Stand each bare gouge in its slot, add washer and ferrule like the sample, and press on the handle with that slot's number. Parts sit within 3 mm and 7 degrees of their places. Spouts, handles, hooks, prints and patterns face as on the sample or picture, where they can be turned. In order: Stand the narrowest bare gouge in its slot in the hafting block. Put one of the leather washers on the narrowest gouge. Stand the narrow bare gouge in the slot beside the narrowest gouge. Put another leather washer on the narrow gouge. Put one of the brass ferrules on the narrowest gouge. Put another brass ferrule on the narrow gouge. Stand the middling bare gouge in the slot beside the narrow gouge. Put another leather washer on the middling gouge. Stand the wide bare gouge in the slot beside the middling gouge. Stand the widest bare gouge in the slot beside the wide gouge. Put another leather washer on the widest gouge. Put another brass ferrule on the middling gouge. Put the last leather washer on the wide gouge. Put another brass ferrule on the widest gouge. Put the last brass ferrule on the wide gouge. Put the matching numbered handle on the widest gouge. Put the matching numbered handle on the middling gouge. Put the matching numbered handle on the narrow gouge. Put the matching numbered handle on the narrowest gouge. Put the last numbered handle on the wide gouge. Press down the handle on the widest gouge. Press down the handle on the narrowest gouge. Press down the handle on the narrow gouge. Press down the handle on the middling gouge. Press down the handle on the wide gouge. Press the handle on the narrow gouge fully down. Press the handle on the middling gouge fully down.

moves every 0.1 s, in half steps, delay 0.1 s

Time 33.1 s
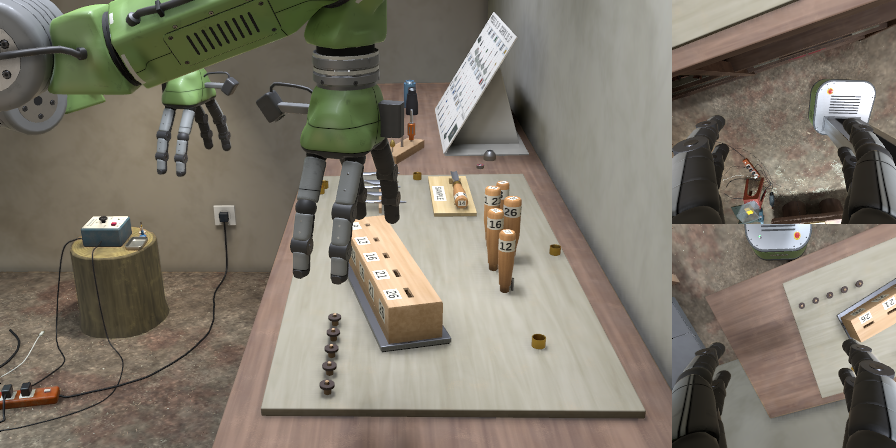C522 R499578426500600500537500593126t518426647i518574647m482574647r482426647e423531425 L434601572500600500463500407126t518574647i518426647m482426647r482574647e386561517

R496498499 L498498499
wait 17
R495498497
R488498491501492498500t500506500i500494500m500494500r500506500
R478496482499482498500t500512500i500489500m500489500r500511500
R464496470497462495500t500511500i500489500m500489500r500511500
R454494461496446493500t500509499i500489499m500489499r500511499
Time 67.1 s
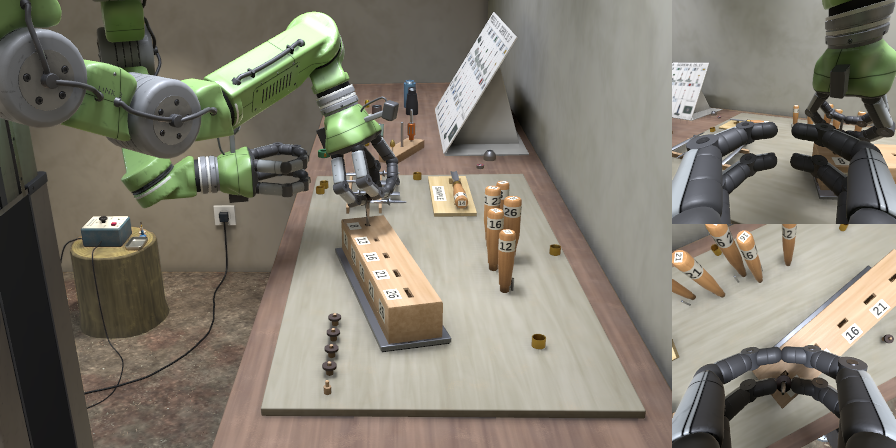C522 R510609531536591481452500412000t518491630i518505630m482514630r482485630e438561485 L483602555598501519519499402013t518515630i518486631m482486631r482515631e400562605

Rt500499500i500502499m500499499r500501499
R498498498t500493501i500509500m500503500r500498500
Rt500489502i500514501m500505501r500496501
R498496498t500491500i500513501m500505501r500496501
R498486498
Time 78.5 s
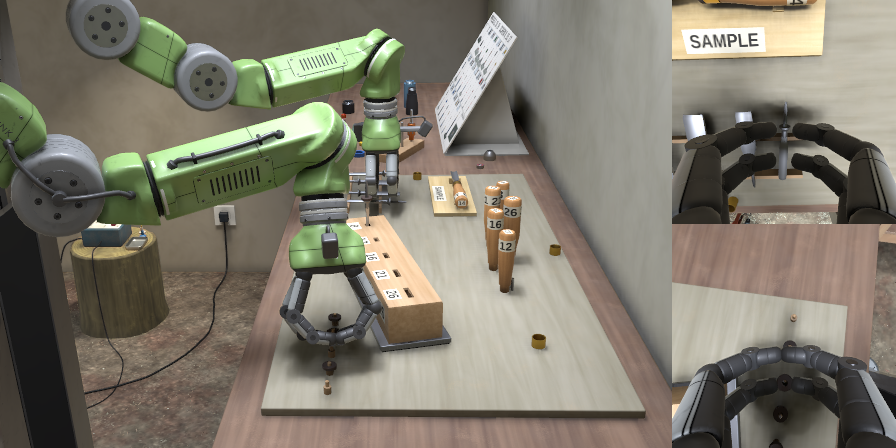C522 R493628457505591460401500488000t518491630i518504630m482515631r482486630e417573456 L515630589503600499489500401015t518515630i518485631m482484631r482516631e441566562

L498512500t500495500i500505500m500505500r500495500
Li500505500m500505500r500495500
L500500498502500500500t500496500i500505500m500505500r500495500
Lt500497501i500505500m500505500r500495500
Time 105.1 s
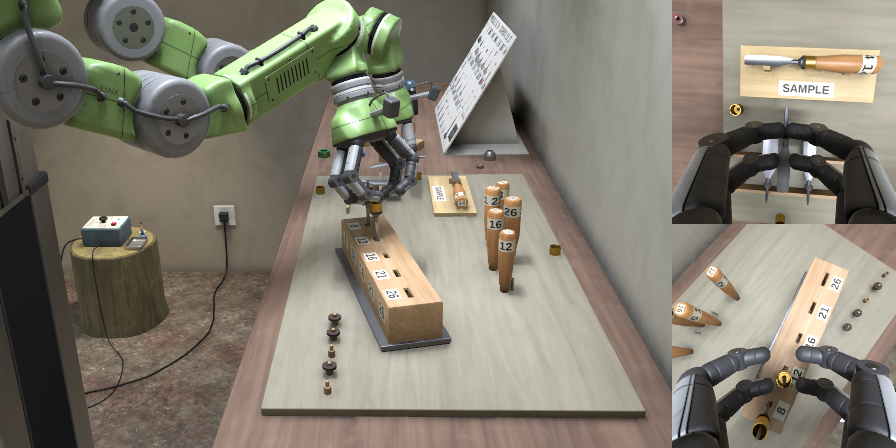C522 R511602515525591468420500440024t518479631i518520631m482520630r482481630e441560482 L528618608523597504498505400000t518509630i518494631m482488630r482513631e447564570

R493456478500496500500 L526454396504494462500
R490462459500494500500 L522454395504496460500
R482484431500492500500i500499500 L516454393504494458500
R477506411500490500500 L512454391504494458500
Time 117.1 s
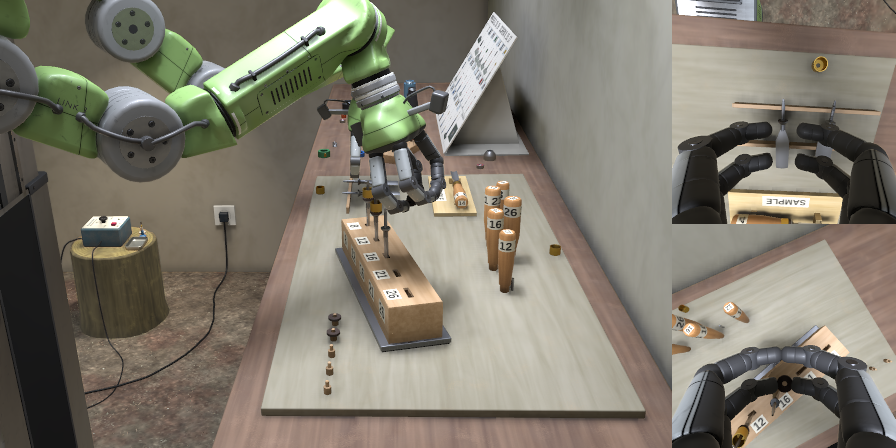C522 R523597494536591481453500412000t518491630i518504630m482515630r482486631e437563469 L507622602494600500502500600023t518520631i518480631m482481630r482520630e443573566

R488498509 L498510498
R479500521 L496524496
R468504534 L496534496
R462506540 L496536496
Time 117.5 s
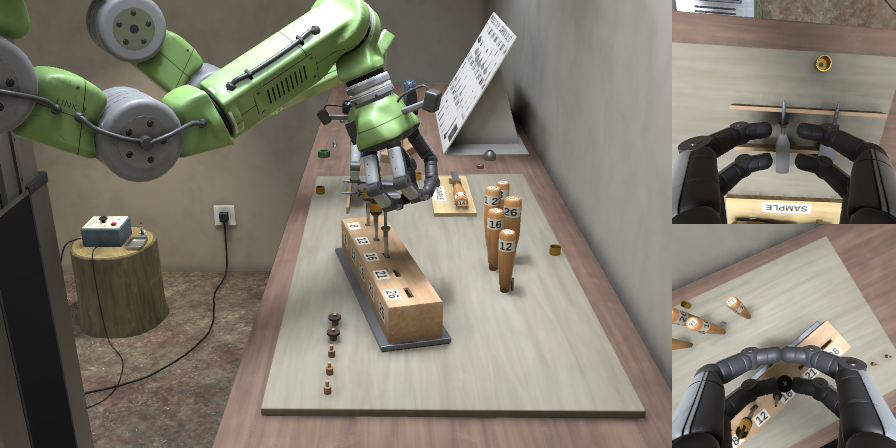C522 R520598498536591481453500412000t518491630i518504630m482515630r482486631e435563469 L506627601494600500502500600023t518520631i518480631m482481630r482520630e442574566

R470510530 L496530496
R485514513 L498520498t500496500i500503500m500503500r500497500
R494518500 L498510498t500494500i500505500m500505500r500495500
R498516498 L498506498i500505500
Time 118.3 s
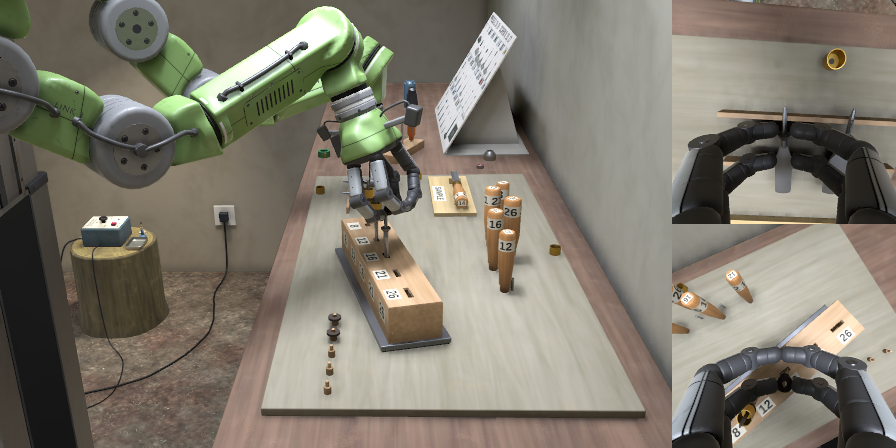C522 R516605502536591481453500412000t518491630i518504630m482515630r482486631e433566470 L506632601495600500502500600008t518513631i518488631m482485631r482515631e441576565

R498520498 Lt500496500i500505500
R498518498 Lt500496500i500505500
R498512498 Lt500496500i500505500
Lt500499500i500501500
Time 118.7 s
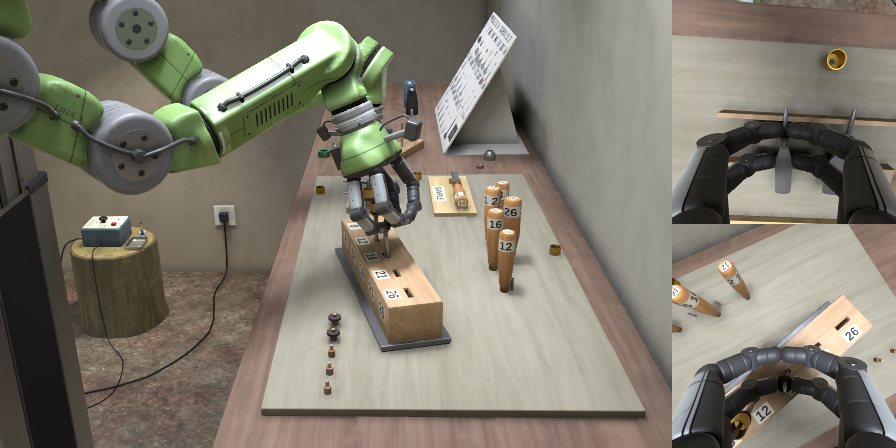C522 R516609502536591481453500412000t518491630i518504630m482515630r482486631e433567469 L506632601494600500502500600000t518509631i518493631m482484631r482516631e441576565

Lt500499498i500504497m500504498r500496498
Lt500498497i500506495m500506497r500494497
Li500506496
Lt500497498m500506498r500494498
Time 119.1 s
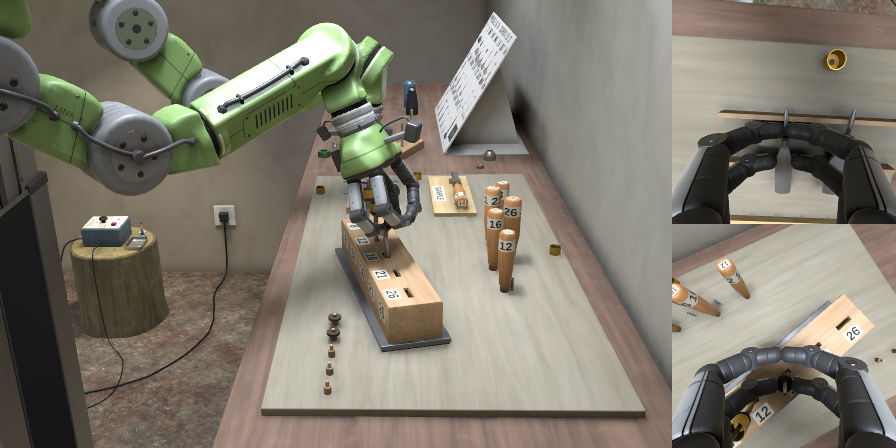C522 R516609502536591481453500412000t518491630i518504630m482515630r482486631e433567469 L506632601495600500502500600000t518509630i518493630m482486630r482515630e441576565

Lt500496498i500506496m500506497r500493497
Li500507496m500507497r500492497
L498490498i500508495m500508496r500492496
L498482498t500495497i500509495m500509496r500491496
L500478498
L500480498
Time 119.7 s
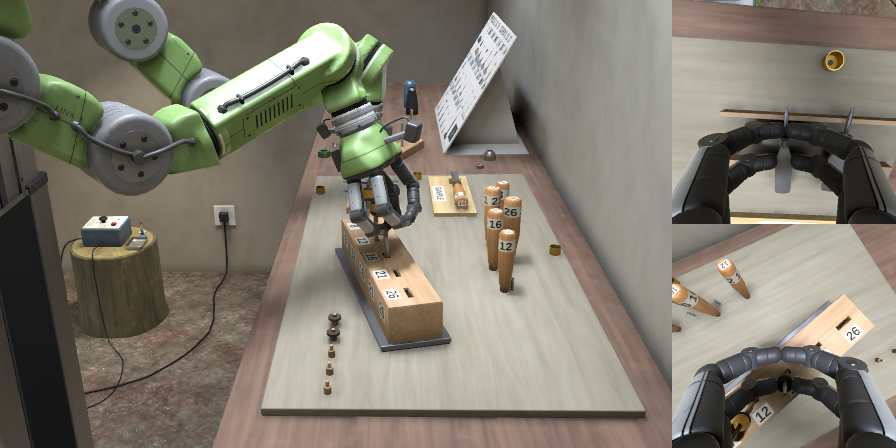C522 R516609502536591481453500412000t518491630i518504630m482515630r482486631e433567469 L506630601495600500502500600000t518509630i518493631m482486630r482515631e441575565

L500486500
hold
hold
R498498498t500501499 L498484496500504498500
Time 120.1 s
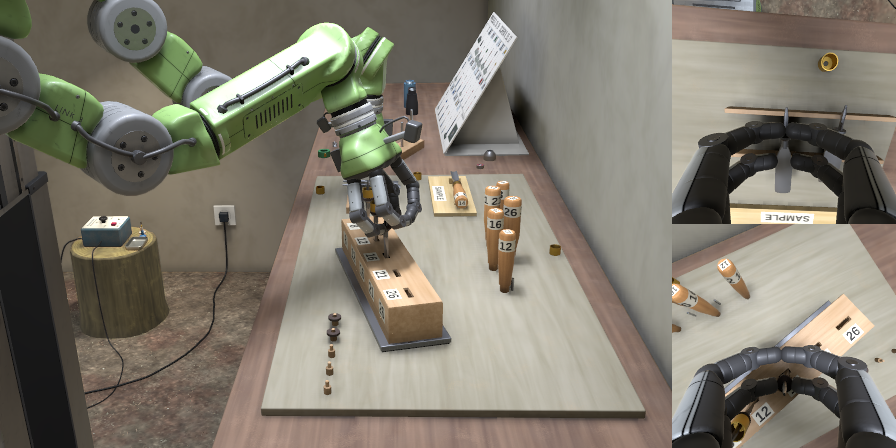C522 R516609502536591481453500412000t518491630i518504630m482515630r482486631e433567469 L506628601494600500502500600000t518509630i518494631m482486631r482515631e442575565

R498496498t500498500i500502500m500499499r500501499 L501468490500510494500
Rt500492501i500511501m500502500r500497500 L508450471501520488500
R498496498t500488502i500516501m500504500r500495500 L515438453505532484500
R498488498t500491500i500514500m500504500r500495500 L522432437507542478500
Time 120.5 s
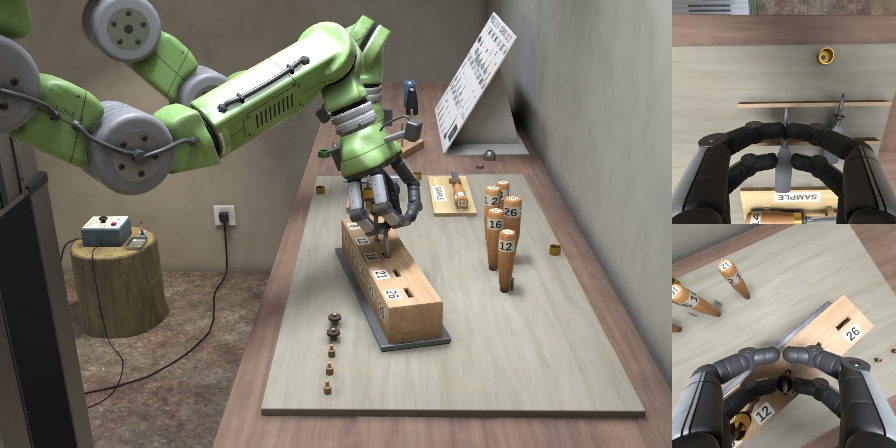C522 R516608502536591481453500412012t518484631i518512631m482516630r482484631e433567469 L508619596502600502515498599000t518509630i518494631m482486631r482515631e439574563

R498476498 L524436426508550473500
R498466498i500503500 L523444422512554473500
R498458494 L521450421516556471500
R495446482500504500500t500501500i500499500 L517456421520558471500
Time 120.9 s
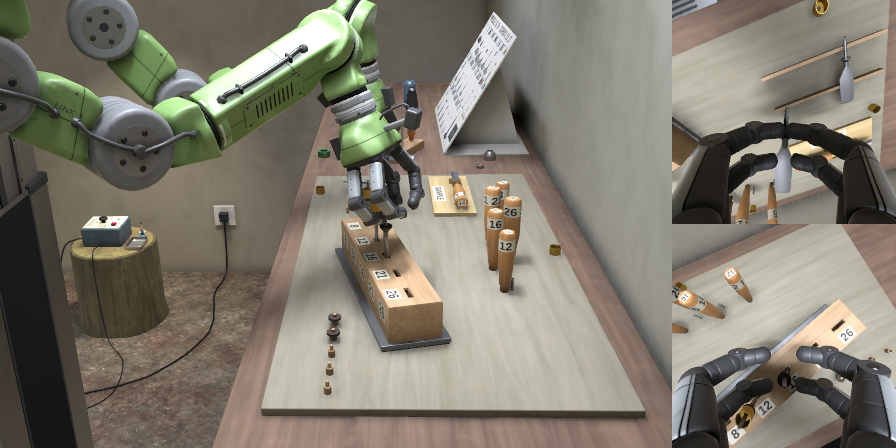C522 R516602502536591481453500412024t518480630i518520631m482519631r482480631e433565470 L514607581523597506549483586000t518509630i518494631m482486631r482515631e431575557

R490440465500506500500t500501500 L515460423522558471500
R482442439500508500500 L513462423526558470500m500509495r500490495
R479452415500512500500 L509464421530556472500
R476466403498514500500 L507466421536554472500
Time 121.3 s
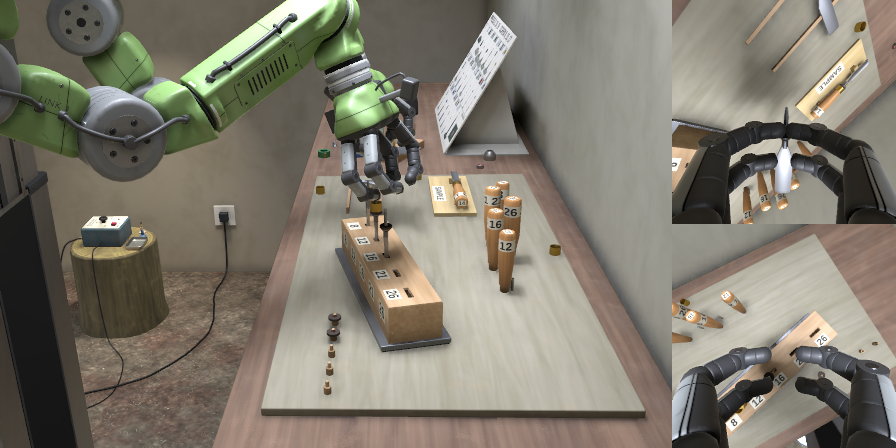C522 R513591491535591479448501415023t518481630i518519631m482519631r482480631e430561465 L518600565545589510572457554000t518509630i518494631m482486631r482515631e420577553

R476476397498516500500 L507468423538554472500
R474486395498516500500 L507472423542552471500
R476492395498516498500 L506472426545550473500
R476496395498516498500 L504474426548548473500
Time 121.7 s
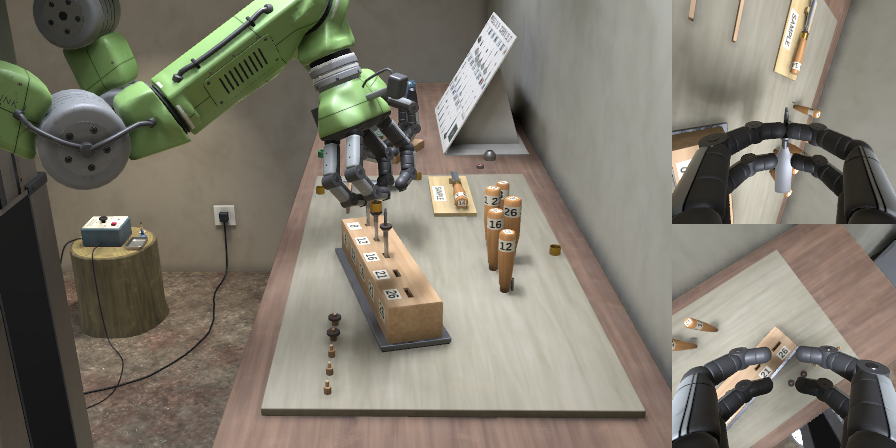C522 R508587469533591476439501421023t518481630i518519631m482519631r482480631e422561458 L520593550566574515574433508000t518509630i518494631m482486631r482515631e410578554

R474498397498514500500 L502476424550544473500
R474500403498512500500 L499478422552542473500
R479500413496508500500 L497478420557538475500
R484502435496506500500 L495482420559534477500
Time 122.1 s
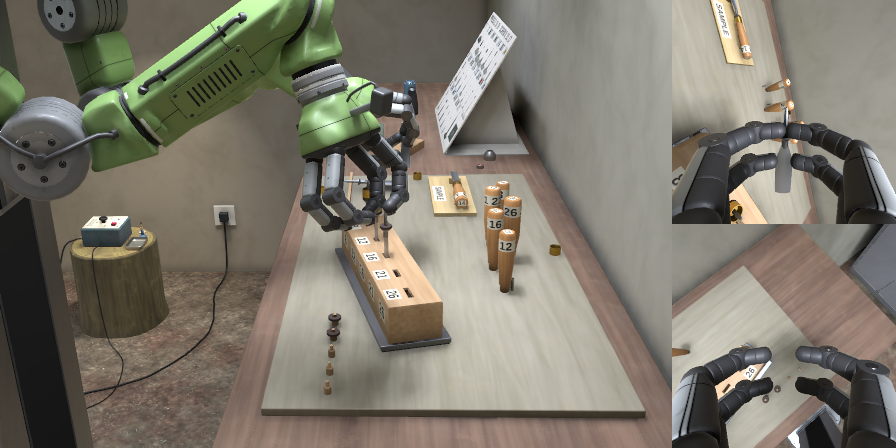C522 R504587449532591472433501426023t518481630i518519631m482519631r482480631e415562455 L521588534582554517556427460000t518509630i518494631m482486631r482515631e407579559

R490502461498504500500 L495484418559530477500
R495500482 L495486416561528476500
L493488414561524476500
L489494411561518478500
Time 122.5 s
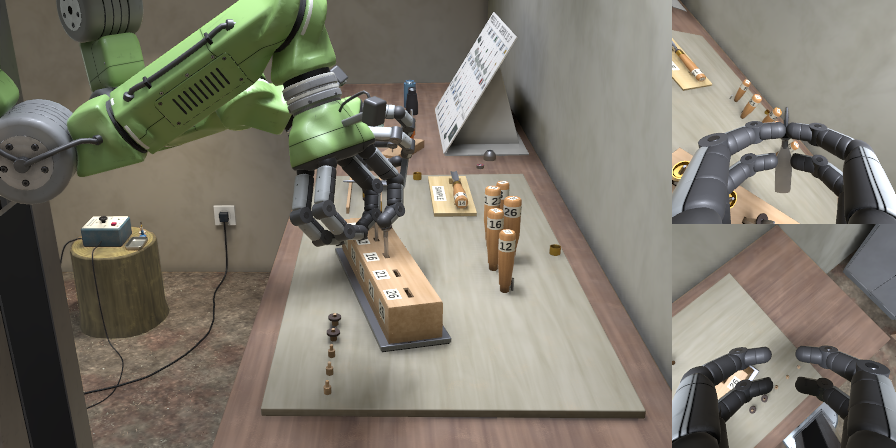C522 R503587444531591471432500427023t518481630i518519631m482519631r482480631e414563454 L521585518592534518536443426000t518509630i518494631m482486631r482515631e410580561

R498500500 L485500409561514478500
L482512407559512480500
L481526411555510481500
L482546429547506483500
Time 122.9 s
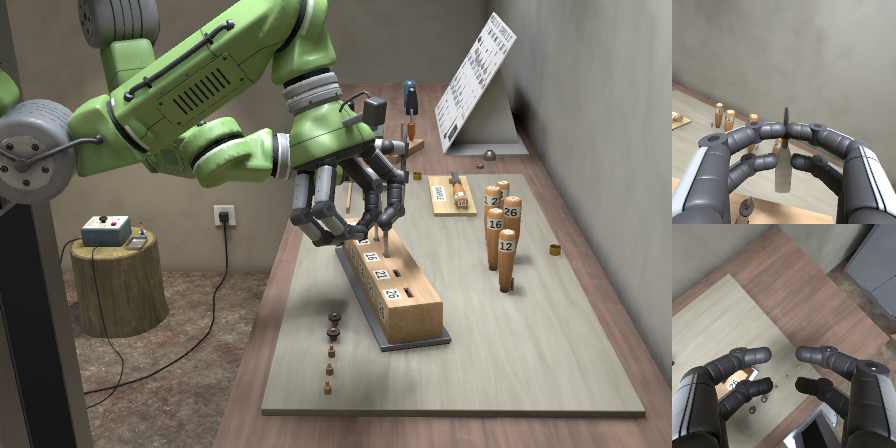C522 R503587444531591471432500427023t518481630i518519631m482519631r482480631e414563454 L518585499597512519522475406000t518509630i518494631m482486631r482515631e417581555

L485556451537504488500
L490552473526502492500
L493538490514500495500
L496520500506500498500
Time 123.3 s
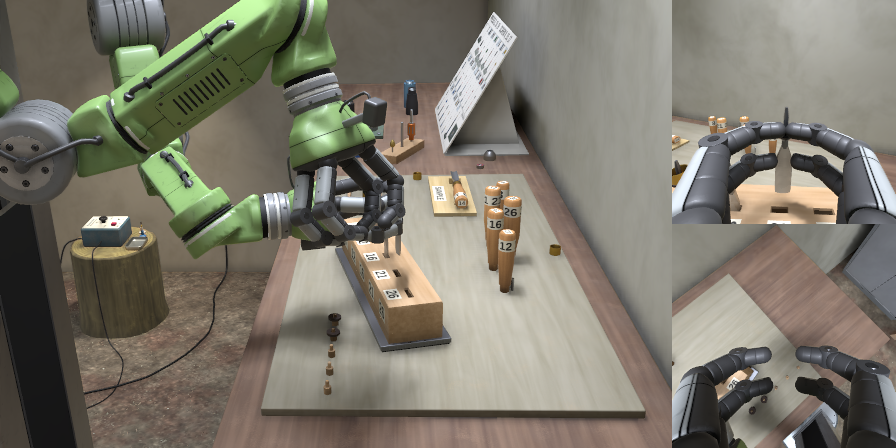C522 R503587444531591471432500427023t518481630i518519631m482519631r482480631e414563454 L516595490598499519519498402000t518509630i518494631m482486631r482515631e421582547

hold
hold
hold
hold
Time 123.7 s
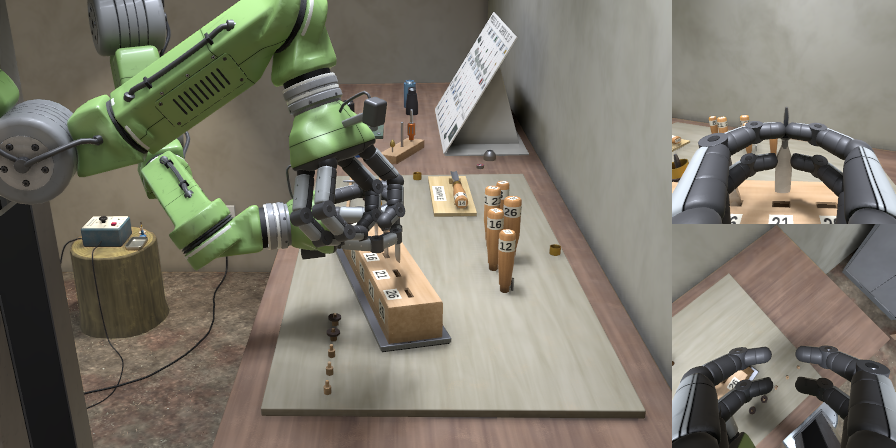C522 R503587444531591471432500427023t518481630i518519631m482519631r482480631e414563454 L516597490598498519519499402000t518509630i518494631m482486630r482515631e421583546

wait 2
R496498502 L498500504
hold
R498498502 L498498502
hold
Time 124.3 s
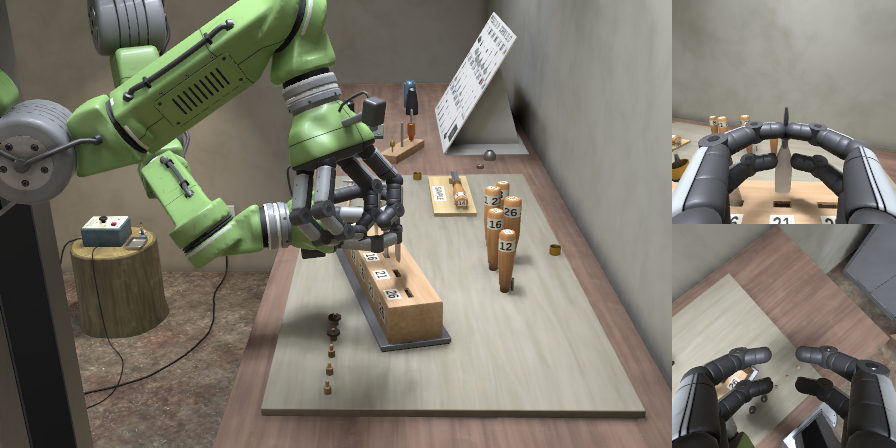C522 R502587444531591471432500427023t518481630i518519631m482519631r482480631e414563454 L516597490598498519519499402000t518509630i518494631m482486631r482515631e421583546

hold
L498510500
L498518502498500500500
L496520502
L498518502
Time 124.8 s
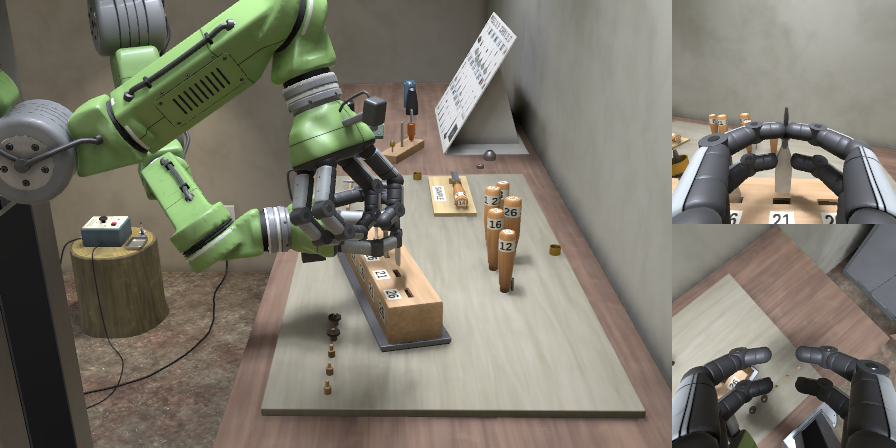C522 R503587444531591471432500427023t518481630i518519631m482519631r482480631e414563454 L516599490598498519519499402000t518509630i518494631m482486630r482515631e421583546

L498516500
L498512500
L498512500
L498510502
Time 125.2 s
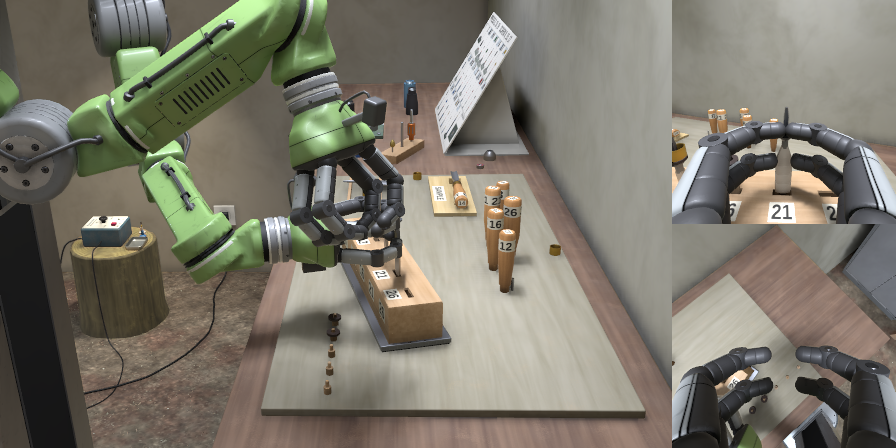C522 R503587444531591471432500427023t518481630i518519631m482519631r482480631e414563454 L516603490598498519519498402000t518509630i518494631m482486630r482515631e422583545

Lm500510494r500490494
hold
hold
R508494498500502500500 L498508500
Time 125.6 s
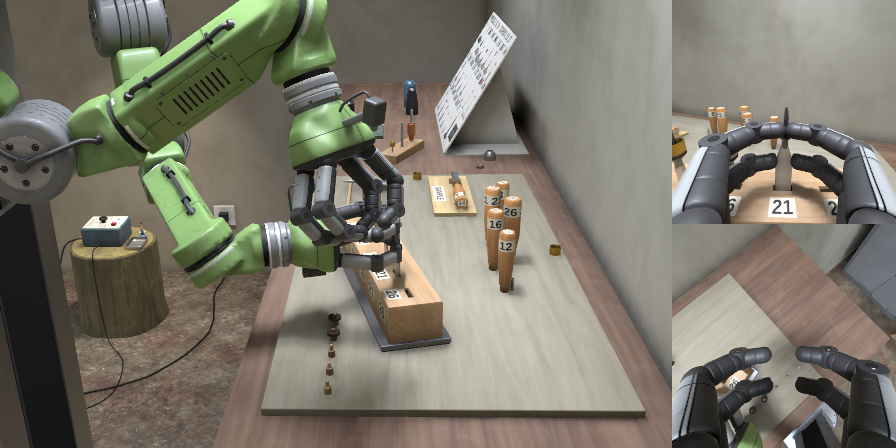C522 R503587444531591471432500427023t518481630i518519631m482519631r482480631e414563454 L516604490598498519519498402000t518509630i518494631m482486630r482515630e422583545

R520488493500506500500 L498516500
R537478486502514500500 L498524500
R553474479502522500500 L498526502
R561470476502530502500 L498524502
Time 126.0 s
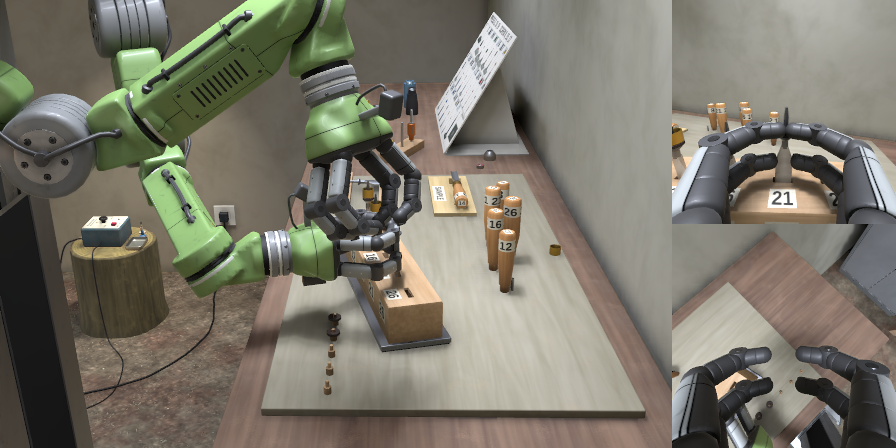C522 R510584441528591469425500434023t518481630i518519631m482519631r482480631e423560455 L515609490598498519519498402000t518509630i518494631m482486630r482515630e423583543

R561468476500534502500 L498520502
R559466478500534500500 L498512500
R557468479500534498500 Lt500496498i500506497m500508496r500492496
R557468479500534498500 L498498502t500499500i500502499m500503499r500497499
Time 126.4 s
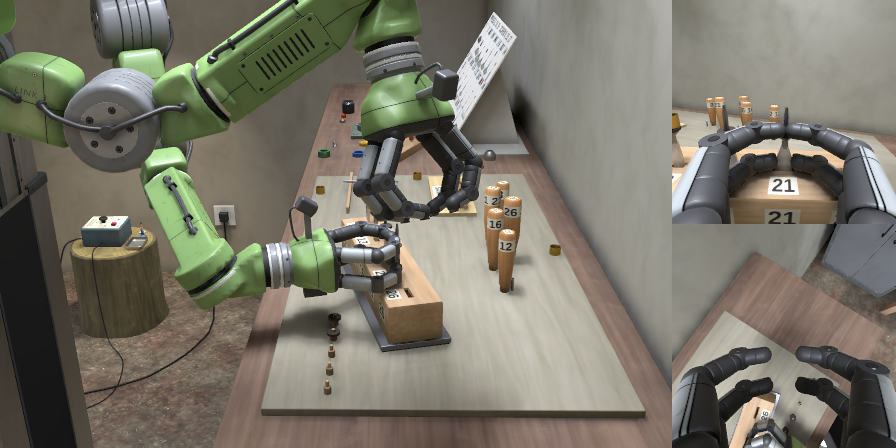C522 R522578436518592464411500454023t518481630i518519631m482519631r482480631e441553456 L516611490598498519519498402000t518509630i518494631m482486630r482515630e423583543

R559470477498534498500 Lt500501500i500499500m500499500r500501500
R561470476498530498500 Lt500502500
R559470478498526498500 L496498500t500503500i500497500m500498500r500502500
R545474483498518498500 L486496499t500503500i500497500m500497500r500503500
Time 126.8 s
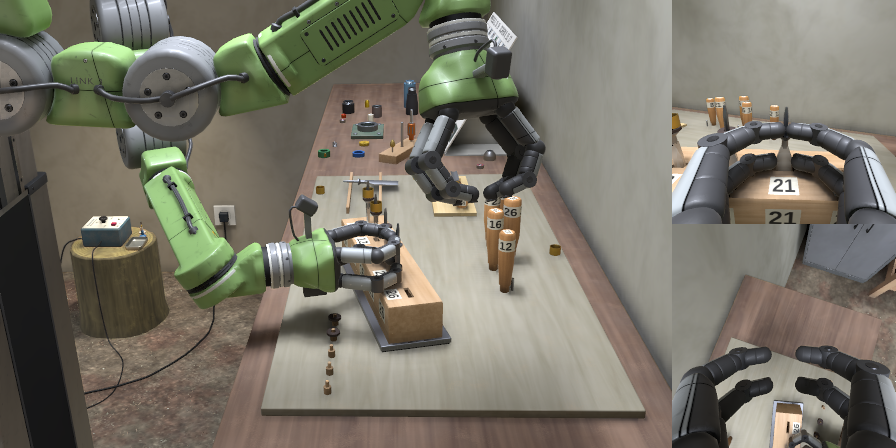C522 R535572431510591460403499475023t518481630i518519631m482519631r482480631e458544455 L515611490598499519519498402002t518511631i518493631m482485630r482516631e423583543

R527482488498510498500 L474494498t500507500i500490500m500493500r500507500
R510490495 L460490502492500502500t500508500i500489500
R500494500 L453482511480500507500m500497500r500503500
L452474537463498512500r500499500
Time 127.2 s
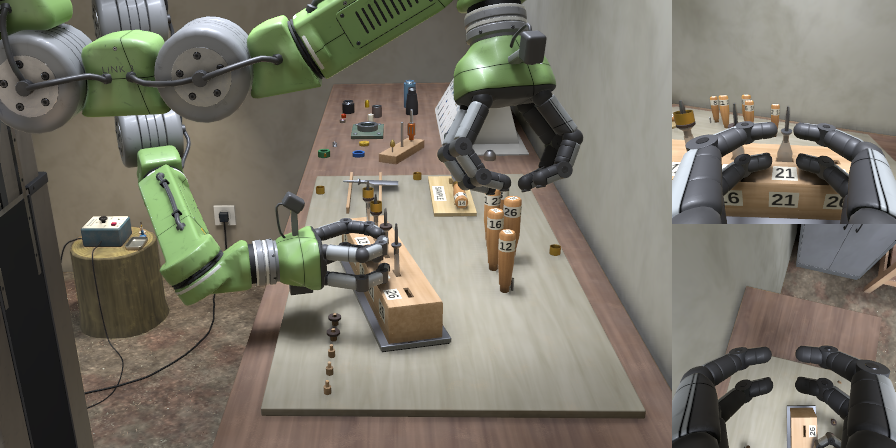C522 R539570429508591459402500480023t518481630i518519631m482519631r482480631e462542455 L509610491598502519519493402020t518519631i518482631m482479631r482522631e420583547

L460468562447494517500t500502500i500497500
L473468578437490522500t500503500i500497500m500499500r500501500
L485470579431486524500r500501500
L491474577431480524500
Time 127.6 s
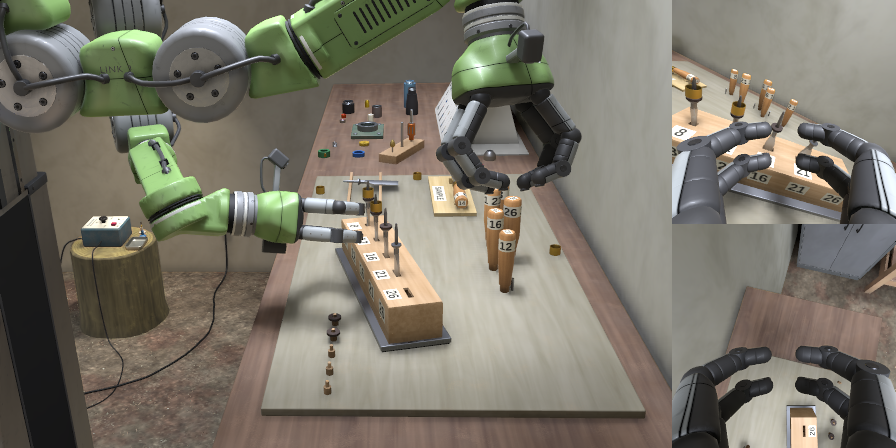C522 R539569429509591459402500479023t518481630i518519631m482519631r482480631e462542455 L502604505595525518528456415027t518522631i518479631m482479631r482522631e413581564

L492478575431476524500m500499500
L494480570433472524500
L496484568433468524500
L498486566435462526500
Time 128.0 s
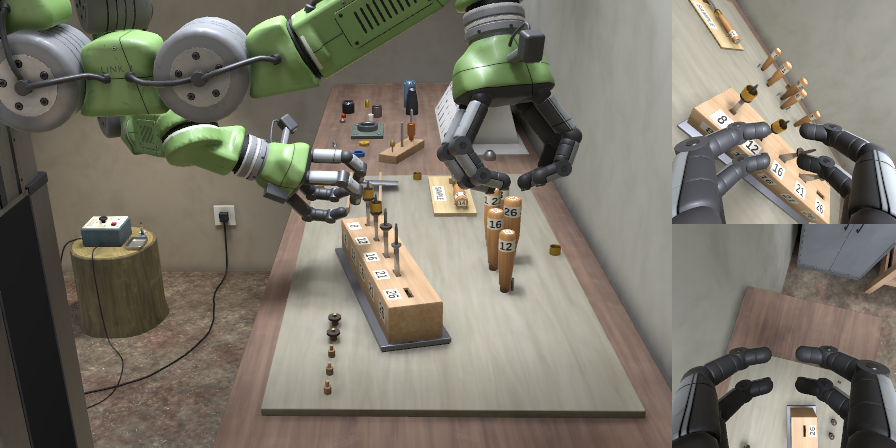C522 R539569429509591459402500479023t518481630i518519631m482519631r482480631e462542455 L501601520585551517552430451028t518522631i518478631m482478631r482522631e405578572

L500488566440458528500
L502492566442454527500
L502494564444452529500
L502494564450448529500
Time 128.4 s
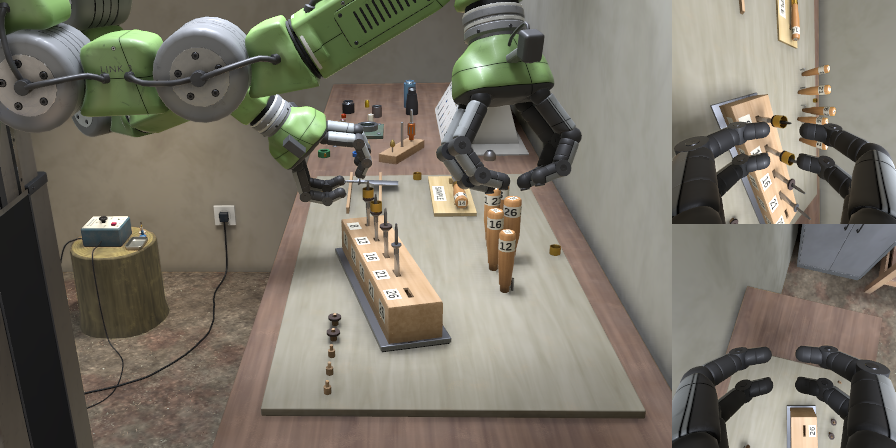C522 R539569429509591459402500479023t518481630i518519631m482519631r482480631e462542455 L501600533567573514573432503028t518522631i518478631m482478631r482522631e398577566

L504494566454446529500
L506498568456442531500
L506500570460440532500
L506502570466438532500
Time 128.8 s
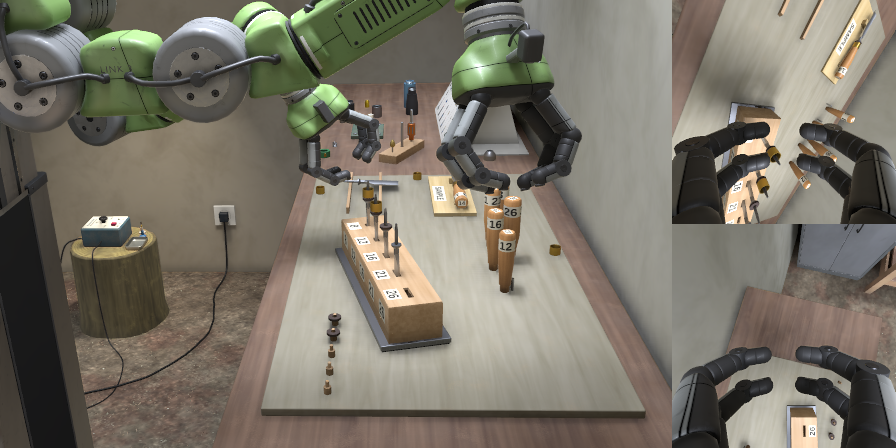C522 R539569429509591459402500479023t518481630i518519631m482519631r482480631e462542455 L502600545547587510575454546028t518522631i518478631m482478631r482522631e402577558

L504504572470436534500
L504506576474434534500
L507508580478434533500
L507512584484436533500
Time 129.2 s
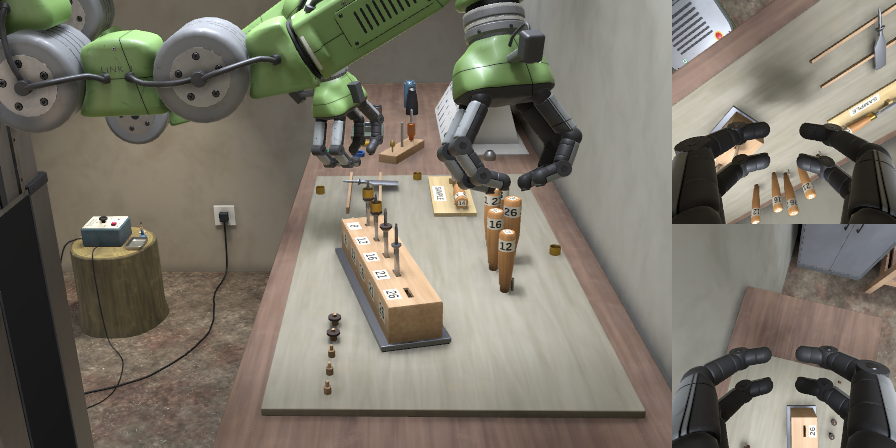C522 R539569429509591459402500479023t518481630i518519631m482519631r482480631e462542455 L502601560522597505552484584028t518522631i518478631m482478631r482522631e418575553

L507516588488438533500
L508520596492448529500
L508524604495460522500
L506530608501478514500
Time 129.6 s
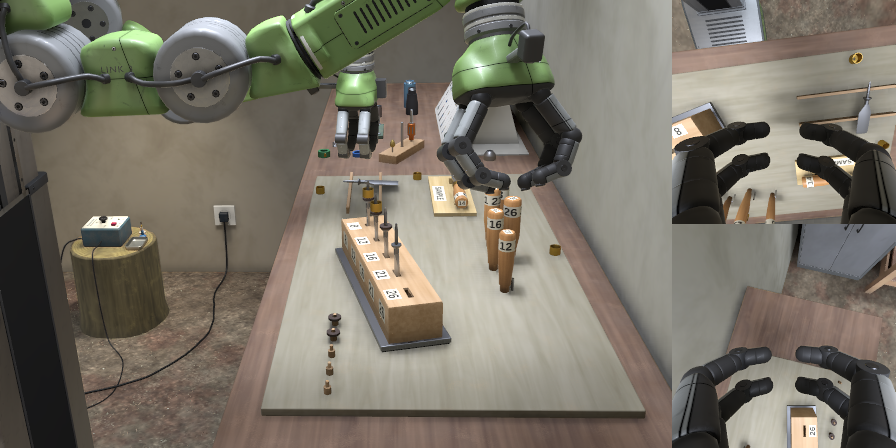C522 R539569429509591459402500479023t518481630i518519631m482519631r482480631e462542455 L504606582497600500513501599028t518522631i518478631m482478631r482522631e437568559

L506536608
L506540606502500500500
L506544606
L506546598
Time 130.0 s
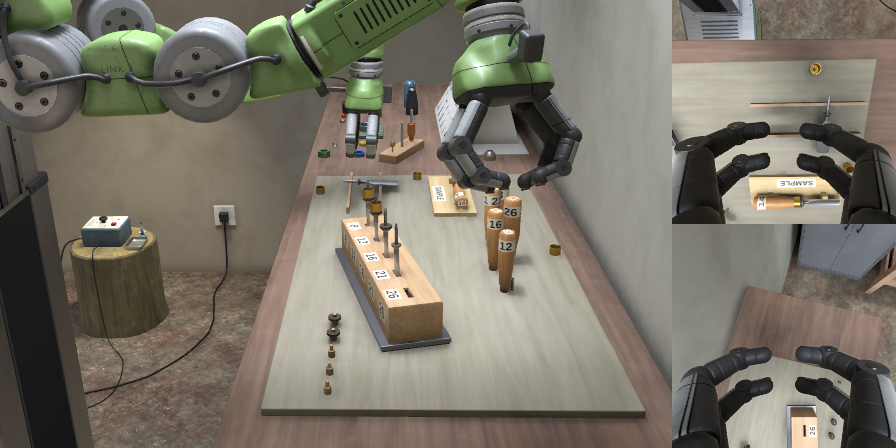C522 R539569429509591459402500479023t518481630i518519631m482519631r482480631e462542455 L506614604494600499509501600028t518522631i518478631m482478631r482522631e444569568

L507544588
L506534562
L502524538
L499512516
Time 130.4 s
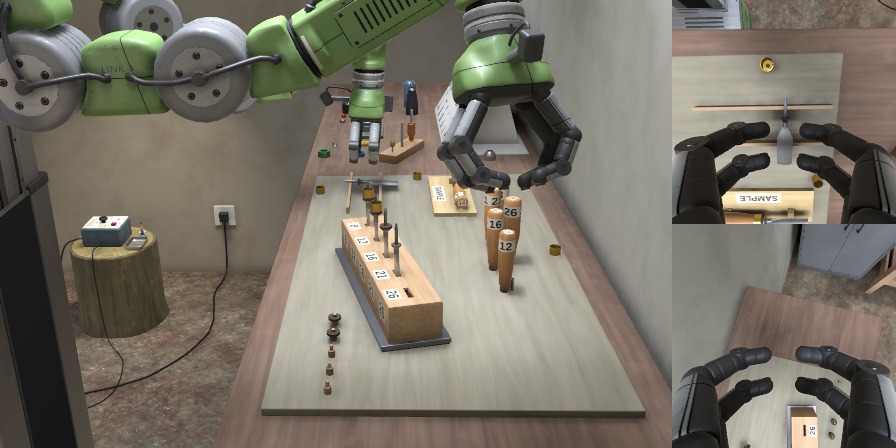C522 R539569430509591459402500479023t518481630i518519631m482519631r482480631e462542455 L507622619494600500509501600028t518522631i518478631m482478631r482522631e448570575

hold
hold
hold
hold
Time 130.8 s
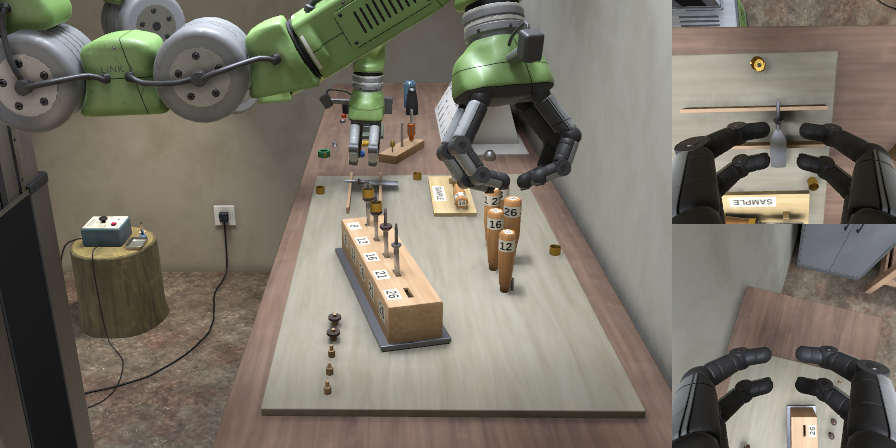C522 R539569429509591459402500479023t518481630i518519631m482519631r482480631e462542455 L507622619494600500510500600028t518522631i518478631m482478631r482522631e448570575

hold
R498500498 L500500496
R498500496
L498498496
hold
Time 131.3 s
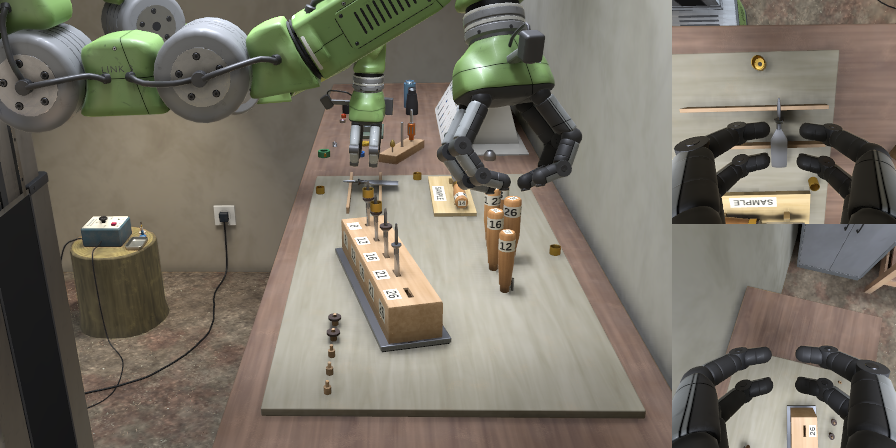C522 R539570429509591459402500479023t518481630i518519631m482519631r482480631e462542454 L507622619494600501510500600028t518522631i518478631m482478631r482522631e448570574

hold
hold
L498510496
L496524492500498500500
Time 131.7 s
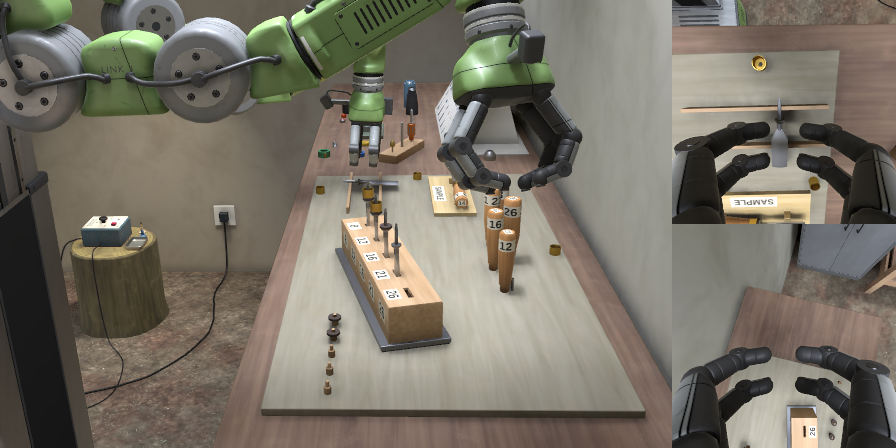C522 R539570429509591459402500479023t518481630i518519631m482519631r482480631e462542454 L507623619494600501510500600028t518522631i518478631m482478631r482522631e448571574

L493534490
L494536492500498500500
L496530494
L498522496t500497500i500503500m500503500r500497500
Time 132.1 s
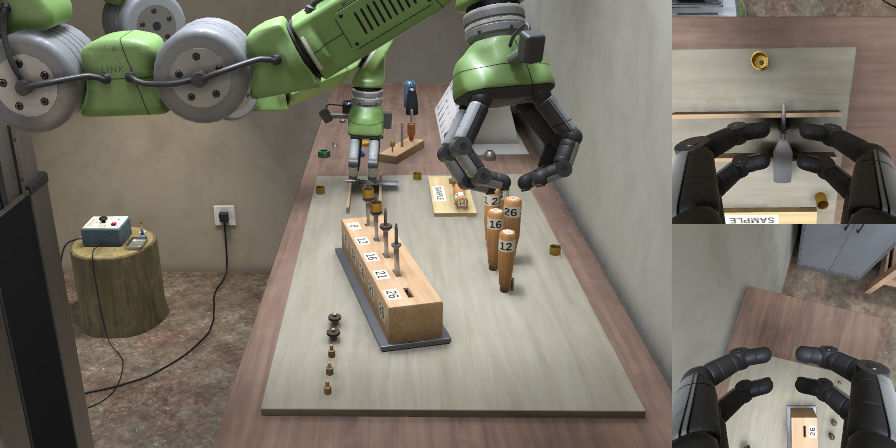C522 R539570429509591459402500479023t518481630i518519631m482519631r482480631e462542454 L507630618494600500509500600028t518522631i518478631m482478631r482522631e447572573

L498512498t500494500i500505500m500505500r500495500
Li500505500m500505500r500495500
Li500505500m500505500r500495500
L498498500t500498500i500505500m500505500r500495500
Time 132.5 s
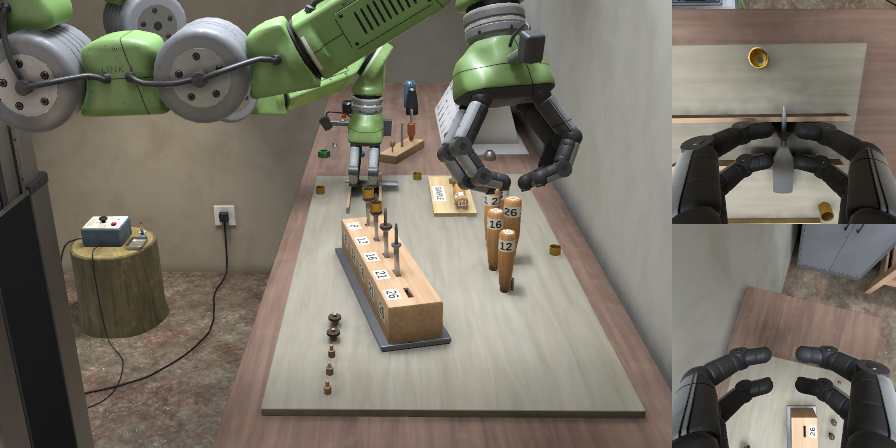C522 R539570429509591459402500479023t518481630i518519631m482519631r482480631e462542454 L507632617494600500509500600017t518517631i518483631m482482631r482518631e447573573

Lt500498500i500505500m500500499r500500499
Lt500497500i500505500m500500499r500500499
Lt500496500i500505500
Lt500496500i500505500
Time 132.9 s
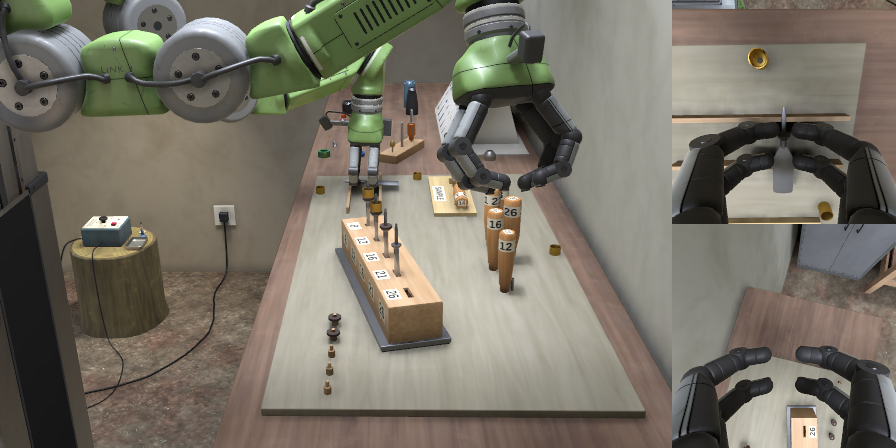C522 R539570429509591459402500479023t518481630i518519631m482519631r482480631e462542454 L507632617494600500509500600009t518514631i518489631m482482630r482517630e447573573

Lt500496500i500505500
Lt500497500i500505500
Lt500497500i500505500
Lt500497500
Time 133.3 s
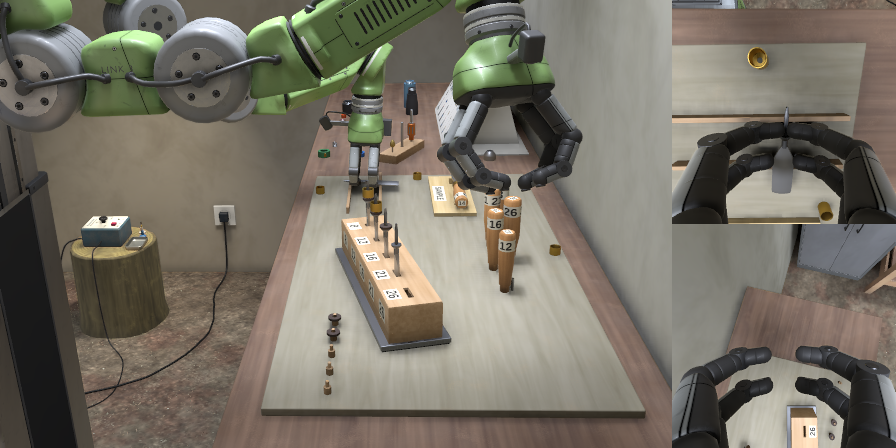C522 R539570429509591459402500479023t518481630i518519631m482519631r482480631e462542454 L507632618494600500509500600001t518510631i518493631m482482630r482517630e447573573

Lt500500499i500502498m500502499r500498499
Lt500498498i500506496m500505498r500495498
Lm500505498
Lt500498498m500505498r500494498
Lt500497498i500506496m500506498
L498498498t500496497i500507495m500507497r500493497
L498492498i500508495m500508497r500492496
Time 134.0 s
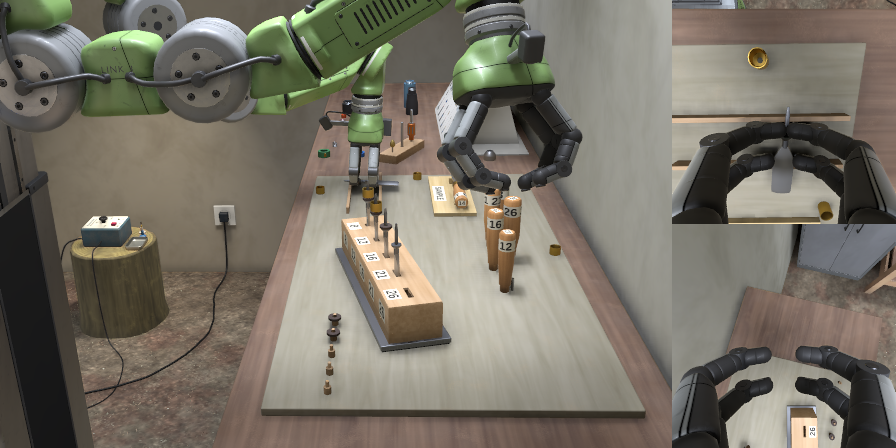C522 R539570429509591459402500479023t518481630i518519631m482519631r482480631e462542454 L507632617494600500509500600000t518510630i518494631m482483630r482517630e447573573

L498484498t500495497m500508496r500491496
L498478500m500509496
L498478498
L498486498
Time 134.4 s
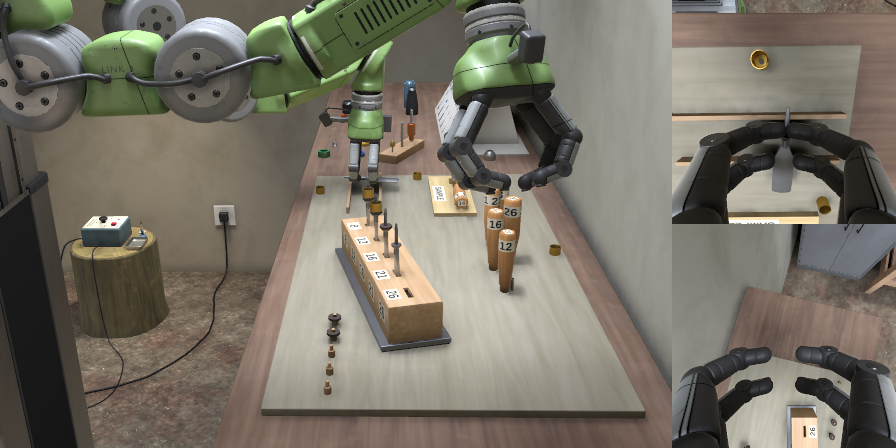C522 R539570429509591459402500479023t518481630i518519631m482519631r482480631e462542454 L506629617494600500509500600000t518510630i518494631m482483630r482517630e447573573

L498492498
hold
hold
L499492486500502498500
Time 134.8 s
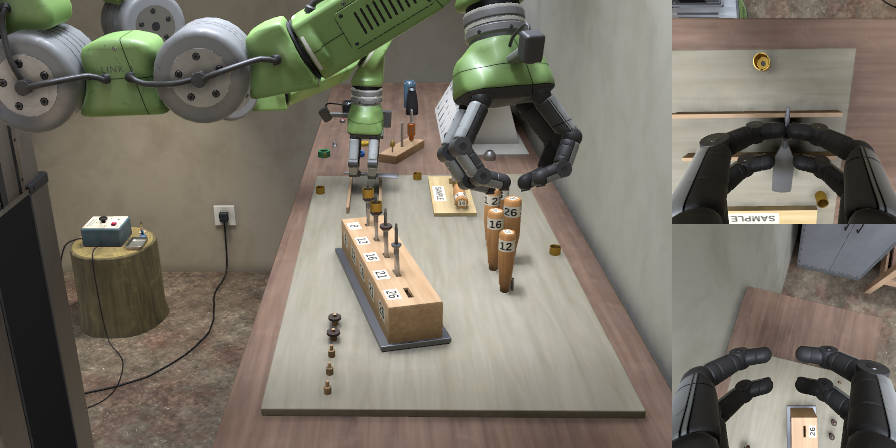C522 R539570429509591459402500479023t518481630i518519631m482519631r482480631e462542454 L506628617494600500509500600000t518510630i518494631m482483630r482517631e447572573

L500482470502508496500
L501470444501518490500i500509495r500490495
L504458424503526486500
L503450408505534482500
